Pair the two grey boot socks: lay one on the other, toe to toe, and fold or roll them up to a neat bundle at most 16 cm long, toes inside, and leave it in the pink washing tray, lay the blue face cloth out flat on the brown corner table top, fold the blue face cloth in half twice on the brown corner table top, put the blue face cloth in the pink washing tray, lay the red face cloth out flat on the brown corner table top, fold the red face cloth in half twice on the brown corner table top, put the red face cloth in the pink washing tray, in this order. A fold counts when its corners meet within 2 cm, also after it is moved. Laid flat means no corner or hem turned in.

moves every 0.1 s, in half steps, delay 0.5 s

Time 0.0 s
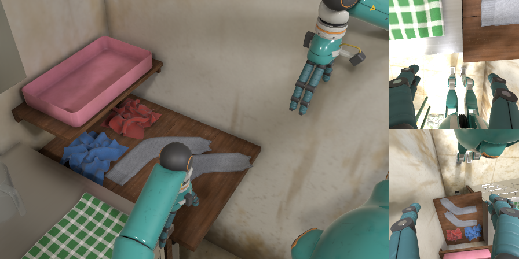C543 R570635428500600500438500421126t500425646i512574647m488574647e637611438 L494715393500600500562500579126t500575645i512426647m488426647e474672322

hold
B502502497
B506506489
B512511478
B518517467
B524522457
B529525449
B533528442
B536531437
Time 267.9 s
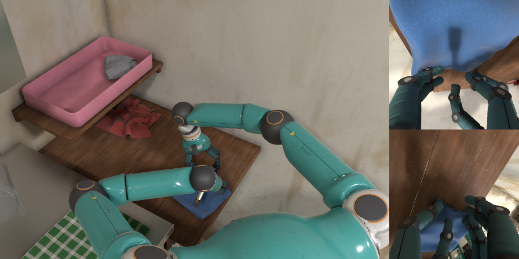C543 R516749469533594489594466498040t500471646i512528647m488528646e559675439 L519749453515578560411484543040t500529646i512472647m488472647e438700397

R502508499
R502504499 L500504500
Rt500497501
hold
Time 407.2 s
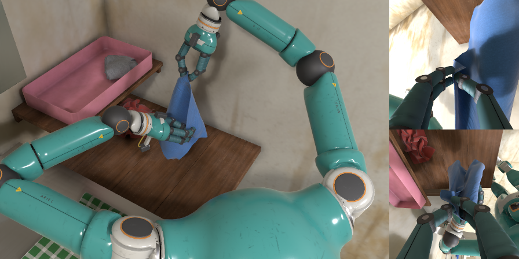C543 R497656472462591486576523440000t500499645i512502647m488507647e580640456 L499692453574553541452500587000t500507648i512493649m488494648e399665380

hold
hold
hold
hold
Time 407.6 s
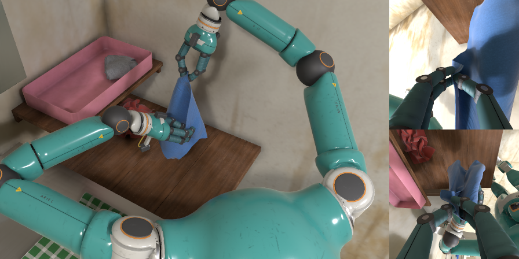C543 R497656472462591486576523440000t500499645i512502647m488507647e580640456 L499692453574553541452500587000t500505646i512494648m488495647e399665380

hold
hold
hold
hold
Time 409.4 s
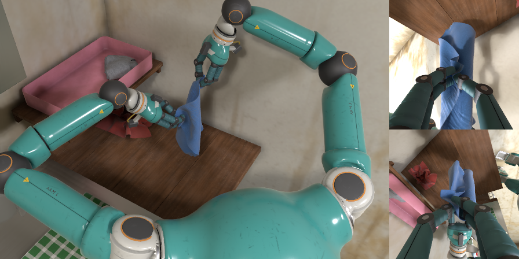C543 R508664476464593507545524414000t500499645i512502647m488506647e595640456 L491689465564566539467478592000t500505646i512494648m488495647e404663388

R529522516515536494500 L506488562515524524500
R529522516517534493500 L513488566514526522500
R529524516517534493500 L515490567514526522500
R529524516517534493500 L516490568515526524500
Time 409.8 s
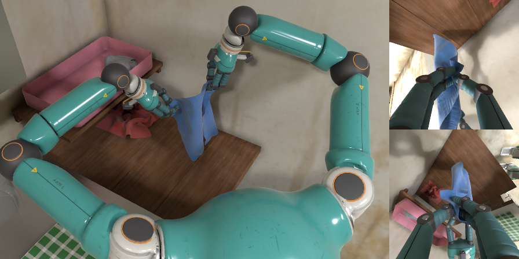C543 R516669479471593521519527406000t500499645i512503647m488506647e602639455 L487687475556573539483464592000t500504646i512495647m488495647e409660395

R526524515517534493500 L516490568517526523500
R524522515517530493500 L515490562516524521500
R521520514515526494500 L513492554512520518500
R516516509512522496500 L509492543510516515500
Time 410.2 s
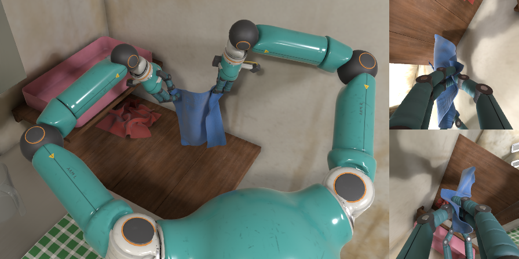C543 R523674483483591537495537407000t500499645i512503647m488506647e605637453 L488685488549579537507454589000t500504646i512495647m488495647e419659407

R513512507508516498500 L508496532508512511500
R506506503506508499500 L504498516504506507500
R503502501502504499500
hold
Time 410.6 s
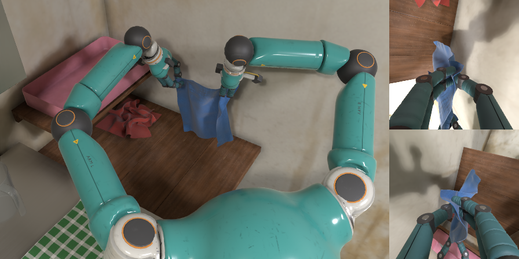C543 R530679487499586551475549417000t500499645i512503647m488506647e604637453 L492683503543583537532448579000t500504646i512495647m488495647e434656417

L498500501502500499500
hold
hold
hold
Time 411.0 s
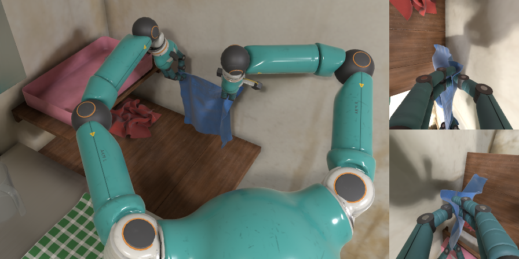C543 R533682489507582557466556424000t500499645i512503647m488506647e603637454 L494682510539584537544448573000t500504646i512495647m488495647e443654422

hold
hold
hold
hold
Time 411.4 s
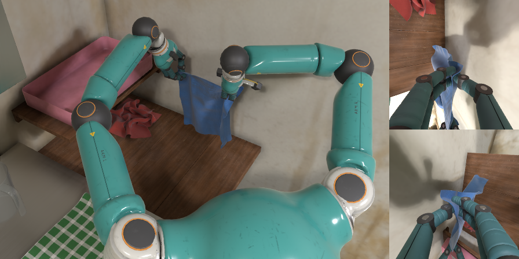C543 R533681489508582556466555424000t500499645i512503647m488506647e602637454 L493682510539584538544447573000t500504646i512495647m488495647e443654422

hold
hold
hold
hold
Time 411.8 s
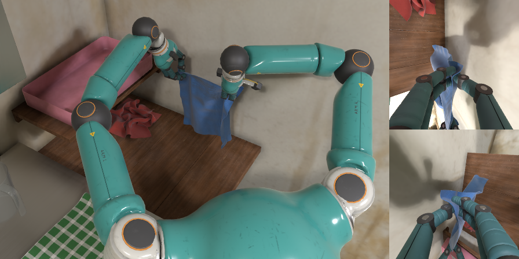C543 R533681489507582556466555424000t500499645i512503647m488506647e602637454 L493682510539584538544447573000t500504646i512495647m488495647e443654422

hold
hold
hold
hold
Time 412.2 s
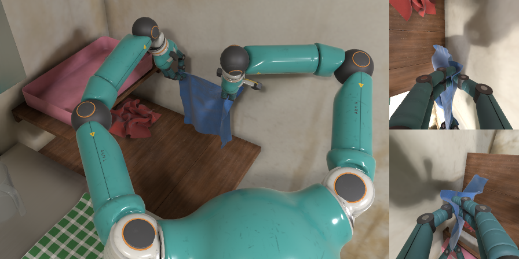C543 R533681489507582556466555424000t500499645i512503647m488506647e602637454 L493682510539584538544447573000t500504646i512495647m488495647e443654422

hold
hold
hold
R501506497500496504500 L494506501496502497500
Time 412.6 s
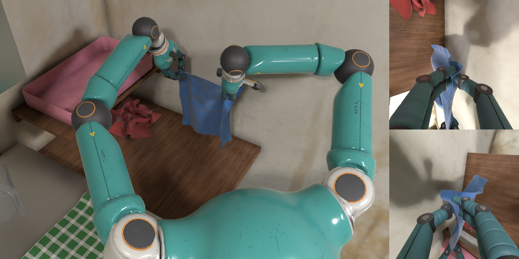C543 R533681489507582556466555424000t500499645i512503647m488506647e602637454 L493682510539584538544447573000t500504646i512495647m488495647e443654422

R499514494500494509500 L486512503495504496500
R501518493502494512500 L482518505493506495500
R500518491502492512500 L480518504493506495500
R500516491501494511500 L483516502494504494500
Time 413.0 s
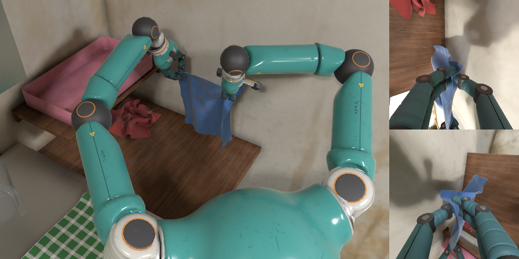C543 R533681489507582556466555424000t500499645i512503647m488506647e602637454 L493682510539584538544447573000t500504646i512495647m488495647e443654422

R501512493502496508500 L486510503495504496500
L490506503
hold
hold
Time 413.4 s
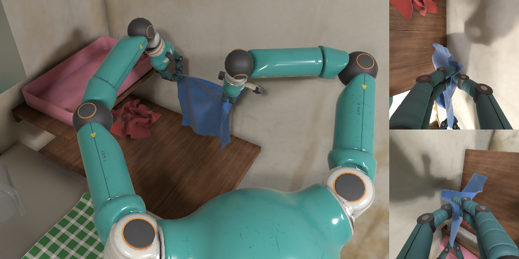C543 R532684488501582557466554423000t500499645i512503647m488506647e606639454 L491684511542584534544448573000t500504646i512495647m488495647e444656423

hold
hold
hold
hold
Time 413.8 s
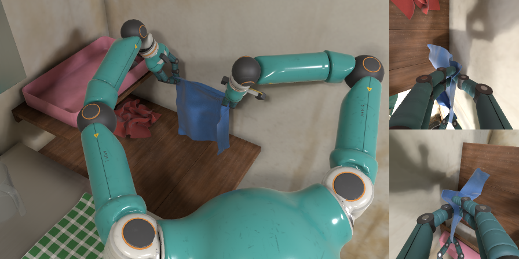C543 R532686486494581558465553423000t500499645i512503647m488506647e610641454 L489687511546584529545450574000t500504646i512495647m488495647e445658424

hold
hold
hold
hold
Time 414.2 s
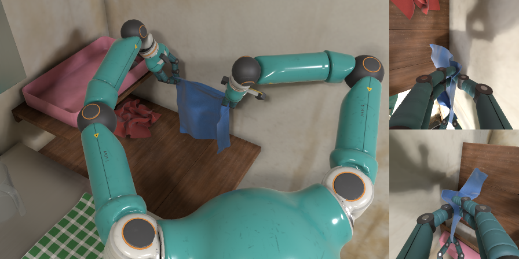C543 R532686486494581558465553423000t500499645i512503647m488506647e610641454 L489687511546584529545450574000t500504646i512495647m488495647e445658424

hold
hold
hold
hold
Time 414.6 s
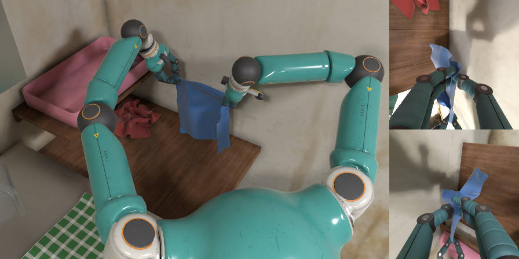C543 R532686486494581558465553423000t500499645i512503647m488506647e610641454 L489687511546584529545450574000t500504646i512495647m488495647e445658424

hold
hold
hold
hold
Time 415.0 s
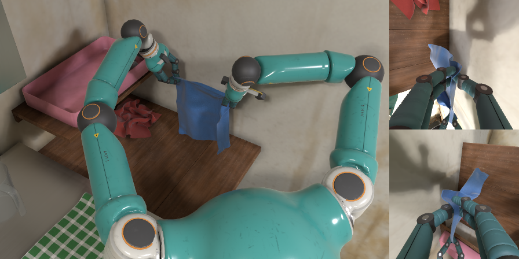C543 R532686486494581558465553423000t500499645i512503647m488506647e610641454 L489687511546584529545450574000t500504646i512495647m488495647e445658424

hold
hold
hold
Re504488495
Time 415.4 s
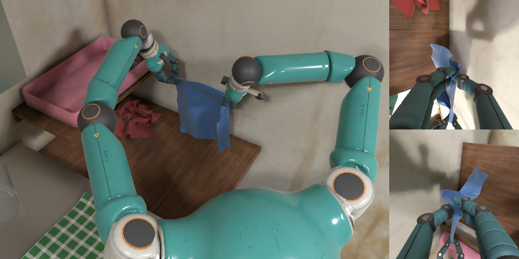C543 R532686486494581558465553423000t500499645i512503647m488506647e610641454 L489687511546584529545450574000t500504646i512495647m488495647e445658424

R502502499e504472486 Le501500502
Re501462481
Re503462480
Re501458477
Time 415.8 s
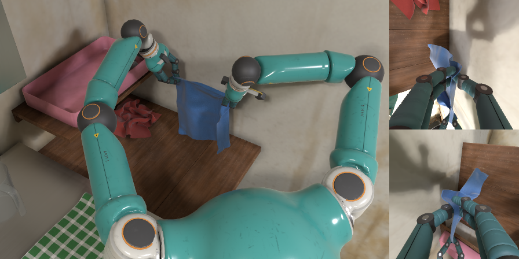C543 R532686486494581558465553423000t500499645i512503647m488506647e610641454 L489687511546584529545450574000t500504646i512495647m488495647e445658424

Re499462478
hold
hold
hold
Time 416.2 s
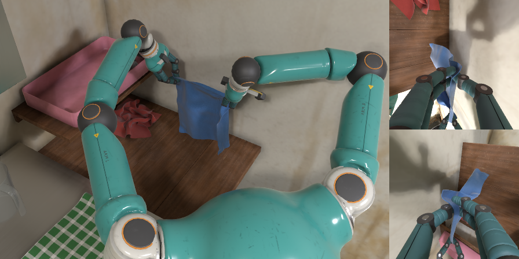C543 R532686486494581558465553423000t500499645i512503647m488506647e610634450 L489686511546584529545450574000t500504646i512495647m488495647e445658423

hold
R501516497499502503500 L500496500500498500500
R500532496500504504500e496506505 L502492499
R497540495500504504500e491504505 L504490498
